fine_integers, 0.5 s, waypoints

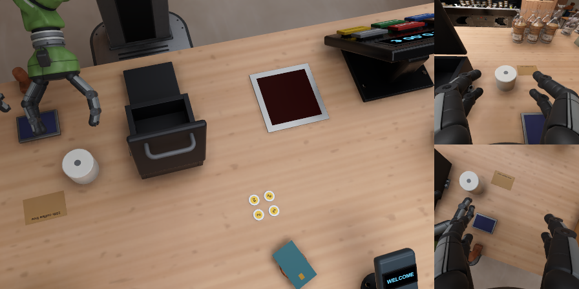R 625 -369 173, 30 11 -95, 37 -93 1, 126, tips 18 -74 147, 18 74 147, -18 74 147, -18 -74 147. L 637 -206 104, 88 -4 -47, -4 -100 1, 89, tips 18 53 147, 18 -52 147, -18 -52 147, -18 52 147. Camera 986 -45 827, -30 16 -94, 26 96 8
62473,-36932,17276,-29972,-5783,-4883,12610,1842,-7383,14667,1842,7366,14673,-1842,7366,14673,-1842,-7365,14673,63739,-20634,10422,26623,-482,16080,8915,1842,5289,14671,1842,-5226,14696,-1842,-5226,14696,-1842,5223,14697

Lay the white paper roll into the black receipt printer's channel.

62479,-36889,17287,-29969,-5786,-4880,12610,1842,-7381,14668,1842,7362,14675,-1842,7362,14675,-1842,-7362,14675,64828,-20633,7985,26249,-667,16720,8978,1842,5323,14734,1842,-5261,14693,-1842,-5261,14693,-1842,5256,14694
